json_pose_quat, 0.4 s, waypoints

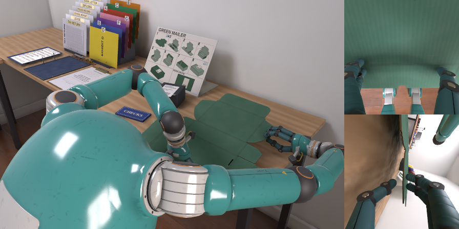R 660 -177 836, -1 99 -14, -31 14 94, 19, tips 0 -19 146, 12 17 146, -12 17 146. L 375 -2 761, 25 1 -97, -7 -100 -2, 126, tips 0 84 140, 12 -84 141, -12 -83 141. Base. Camera -272 -544 1487, 63 58 -51, 68 -74 0
{"right": {"position": [0.660, -0.177, 0.836], "rotation": [0.100, -0.120, 0.747, 0.647], "gripper": 0.019, "thumb": [0.000, -0.019, 0.146], "index": [0.012, 0.017, 0.146], "middle": [-0.012, 0.017, 0.146]}, "left": {"position": [0.375, -0.002, 0.761], "rotation": [0.007, -0.991, 0.035, -0.127], "gripper": 0.126, "thumb": [0.000, 0.084, 0.140], "index": [0.012, -0.084, 0.141], "middle": [-0.012, -0.083, 0.141]}, "base": [0.000, 0.000, 0.000]}

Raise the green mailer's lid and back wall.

{"right": {"position": [0.663, -0.116, 0.842], "rotation": [0.101, -0.119, 0.746, 0.647], "gripper": 0.008, "thumb": [0.000, -0.011, 0.143], "index": [0.012, 0.012, 0.145], "middle": [-0.012, 0.013, 0.145]}, "left": {"position": [0.375, -0.002, 0.760], "rotation": [0.007, -0.991, 0.034, -0.126], "index": [0.012, -0.081, 0.143], "middle": [-0.012, -0.083, 0.142]}}
